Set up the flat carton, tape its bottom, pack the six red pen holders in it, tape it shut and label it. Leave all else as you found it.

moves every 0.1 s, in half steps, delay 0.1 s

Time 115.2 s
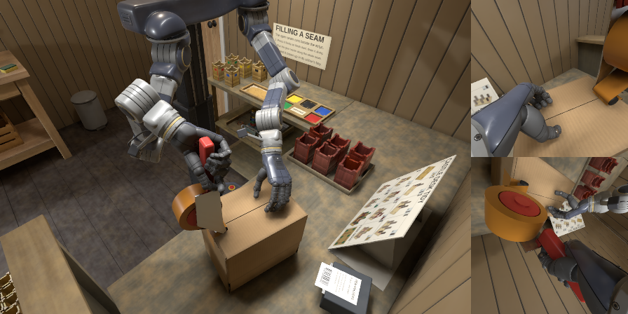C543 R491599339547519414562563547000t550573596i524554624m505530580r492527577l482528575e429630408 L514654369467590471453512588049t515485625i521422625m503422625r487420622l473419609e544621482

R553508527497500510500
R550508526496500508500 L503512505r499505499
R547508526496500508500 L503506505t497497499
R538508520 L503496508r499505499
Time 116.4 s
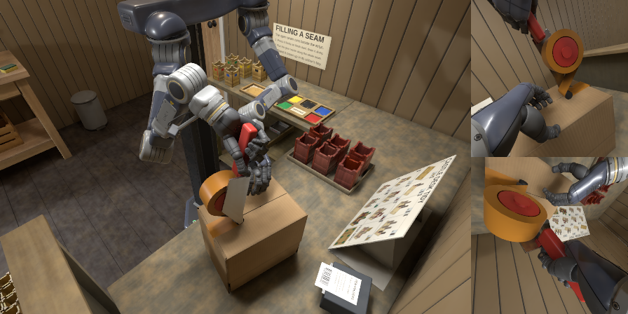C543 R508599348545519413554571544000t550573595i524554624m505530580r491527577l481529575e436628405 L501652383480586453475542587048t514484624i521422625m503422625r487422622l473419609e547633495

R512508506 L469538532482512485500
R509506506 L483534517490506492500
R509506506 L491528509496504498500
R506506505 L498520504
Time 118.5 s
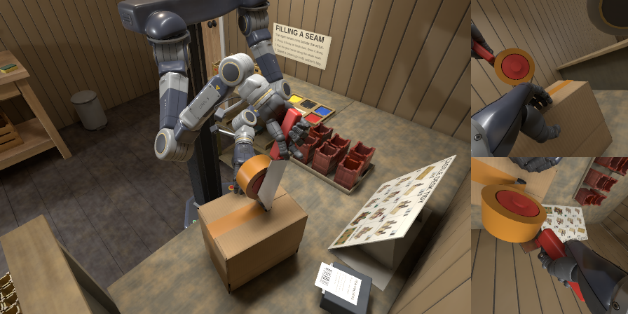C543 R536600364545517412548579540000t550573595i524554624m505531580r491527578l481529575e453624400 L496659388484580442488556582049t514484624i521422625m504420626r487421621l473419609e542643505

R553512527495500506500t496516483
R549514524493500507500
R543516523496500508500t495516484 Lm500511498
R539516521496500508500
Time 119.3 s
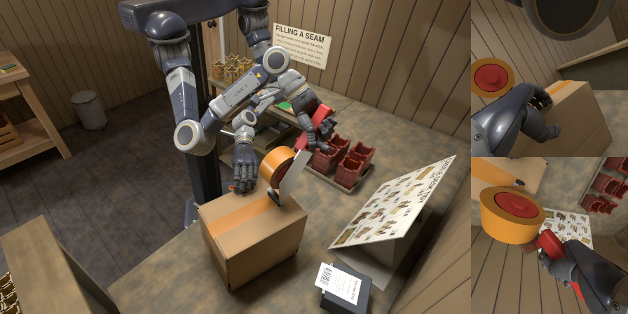C543 R554605373542516411532590531000t549572596i524554624m505530580r491527577l481529575e469616399 L496659388484580442488556582048t514484624i521422625m504421626r487422621l473419609e542643505

R534516518494500509500
R534518518492500510500
R535520519492500513500 Lr500502501
R542526522491500516500
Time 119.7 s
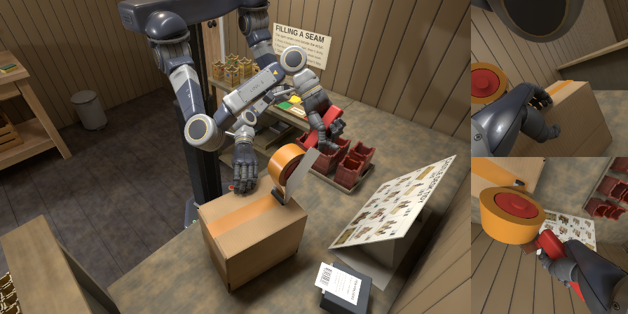C543 R562609377541515410521594525000t549572596i524554624m505530580r491527577l481529575e477613400 L496659388484580442488556582048t514484624i521422625m504421626r487422621l473419609e542643505

R550534526489500520500 Lm500512497
R555542530486500525500
R555544530486500525500 Lr500501501
R544534525489500520500
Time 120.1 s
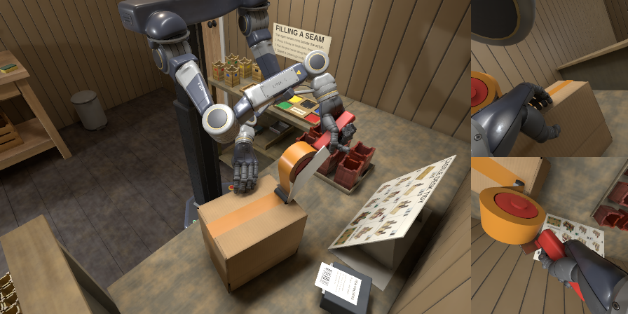C543 R572616383538513408504599516000t549572596i524554624m505530580r491527577l481529575e487610404 L496659388484580442488556582048t514484624i521422625m504422625r488422622l473419609e542643505

R529524517494500512500
R511510509498500504500 Lr500501500
R501502502
R496500498500500497500
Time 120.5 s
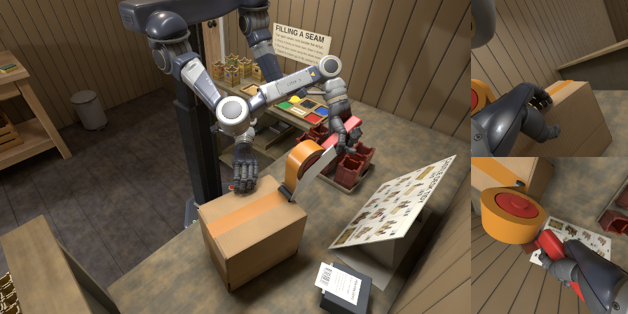C543 R578620386537511408495599510000t549572596i524554624m505530580r491527577l481529575e495607409 L496659389484580442488556582048t514484624i521422625m504422625r488422622l473419609e542643505

Lm499511498
Lr500500501
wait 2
Lr500500499
hold
R497502500
Lm500511499
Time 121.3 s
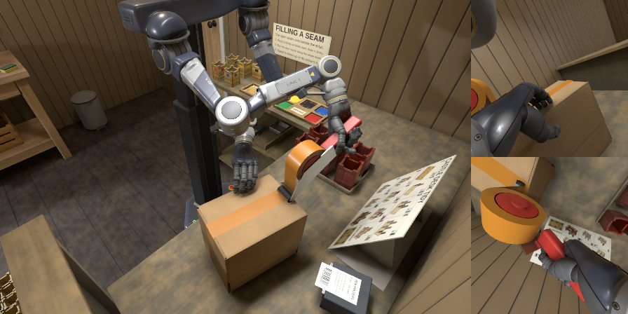C543 R577620386536511408495599510000t549572596i524554624m505530580r491527577l481529574e495607409 L495659389484580442488556582048t514484624i521422625m504422625r488422621l473419609e542643505

hold
R499500498
R503502500
R505504504502500499500 Lm500511499
R512506506500500500500
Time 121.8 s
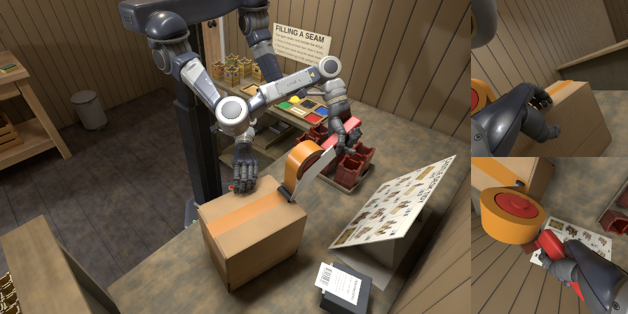C543 R578621386536511407495599510000t549572596i524554624m505530580r491527577l481529574e495607410 L495659389484580442488556582048t514484624i521422625m504422625r488422621l473419609e542643506

R517510510498502501500
R520514511497502502500
R521516512497502502500
R520518511498502501500
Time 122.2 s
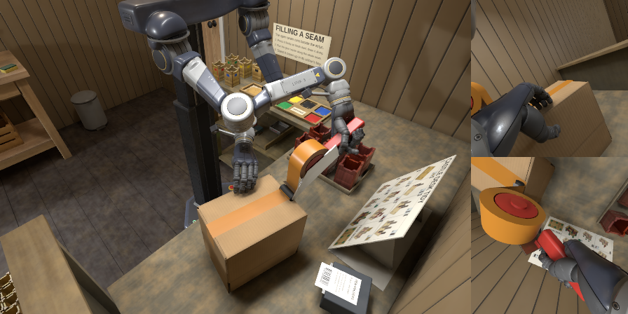C543 R582623388535510407491599507000t549572596i524554624m505530580r491527577l480529574e500606414 L495659389484580442488556582048t514484624i521422625m504422625r488422621l473419609e542643506

R518518512500502503500 Lm500511500
R514520510498500504500
R512520506496500505500
R510518503495498506500t499517481 L500522500507498500500
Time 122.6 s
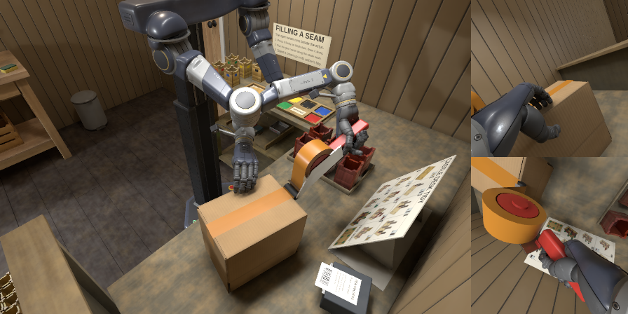C543 R586628391533509406487599505000t549572596i524555624m505530579r491527577l481528574e504606419 L496659389483580442488556582048t514484624i521422625m504422626r488422621l473419609e543643506

R505516504496498508500i500496499
R502518503496500508500
R502518503497500510500t498517481 Lm499510498
R501516502499500508500
